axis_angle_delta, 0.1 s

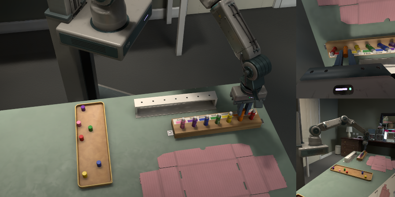R 685 -207 82, 1 0 -100, -86 -50 -1, 15. Base. Camera 659 -1085 1091, -24 61 -76, 93 37 0

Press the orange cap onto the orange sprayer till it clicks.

position: 0.0 -0.1 0.1; rotation: -0.50 -0.87 0.01 0.1; gripper: 0.0
base: 0.0 0.0 0.0
